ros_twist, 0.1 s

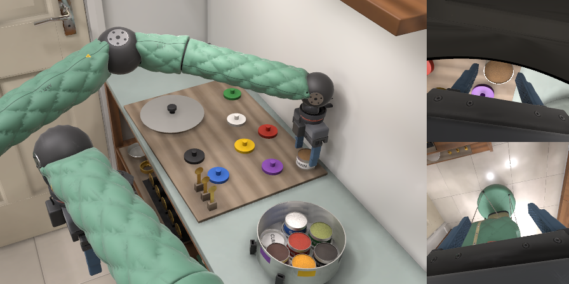R 349 -101 261, 0 0 -100, 0 -100 0, 110. L 1001 114 57, 0 0 -100, -12 -99 0, 72. Base. Camera 283 -725 975, 35 69 -63, 89 -45 1

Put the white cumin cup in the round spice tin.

right_twist: {linear: {x: 0.000, y: 0.000, z: 0.000}, angular: {x: 0.00, y: 0.00, z: 0.00}}
right_gripper: {position: 0.110}
left_twist: {linear: {x: -0.003, y: 0.002, z: -0.029}, angular: {x: 0.00, y: 0.00, z: 0.00}}
left_gripper: {position: 0.072}
cmd_vel: {linear: {x: 0.000, y: 0.000}, angular: {z: 0.00}}
